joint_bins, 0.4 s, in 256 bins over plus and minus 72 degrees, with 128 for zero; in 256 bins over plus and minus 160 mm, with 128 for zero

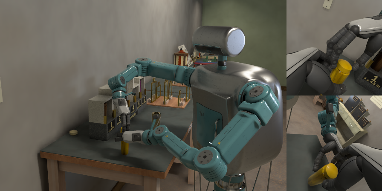R joints 111 59 -106 107 119 -53 -45, 471 -194 119, 0 0 -100, 14 99 0, 46, tips 15 16 124, 21 77 126, 4 77 125. L joints 60 12 -82 101 -5 -40 134, 471 -187 80, 0 -92 -38, -100 0 -2, 46, tips 15 -16 124, 21 -77 125, 4 -77 125. Torso joints 238. Base. Camera 883 1066 612, -36 -90 -25, -93 37 1

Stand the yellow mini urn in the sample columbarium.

119 112 139 104 143 93 76 123 128 128 128 128 128 128 128 128 128 128 128 128 128 128 128 128 121 128 128 128 128 128 128 128 128 128 128 128 128 128
